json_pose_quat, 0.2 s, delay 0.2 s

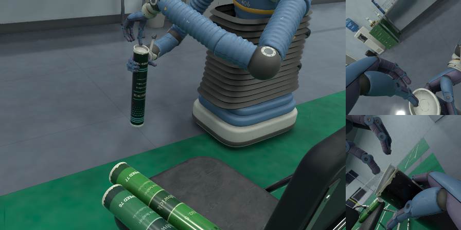R 686 -7 501, 17 98 7, 98 -17 -4, 63, tips 10 4 145, 23 84 141, 7 81 141, -9 86 137. L 711 -55 600, 4 -14 -99, -42 90 -14, 30, tips 15 -19 144, 23 -64 142, 6 -64 142, -10 -65 138. Camera 1385 1251 1080, -49 -71 -50, -84 53 7
{"right": {"position": [0.686, -0.007, 0.501], "rotation": [0.479, -0.531, -0.429, -0.552], "gripper": 0.063, "thumb": [0.010, 0.004, 0.145], "index": [0.023, 0.084, 0.141], "middle": [0.007, 0.081, 0.141], "ring": [-0.009, 0.086, 0.137]}, "left": {"position": [0.711, -0.055, 0.600], "rotation": [0.005, -0.215, 0.974, -0.073], "gripper": 0.030, "thumb": [0.015, -0.019, 0.144], "index": [0.023, -0.064, 0.142], "middle": [0.006, -0.064, 0.142], "ring": [-0.010, -0.065, 0.138]}}

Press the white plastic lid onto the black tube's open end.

{"right": {"position": [0.686, -0.006, 0.501], "rotation": [0.479, -0.531, -0.429, -0.551], "gripper": 0.048, "thumb": [0.011, 0.013, 0.146], "index": [0.022, 0.075, 0.140], "middle": [0.007, 0.079, 0.141]}, "left": {"position": [0.711, -0.058, 0.588], "rotation": [0.005, -0.215, 0.974, -0.075], "middle": [0.006, -0.063, 0.142]}}
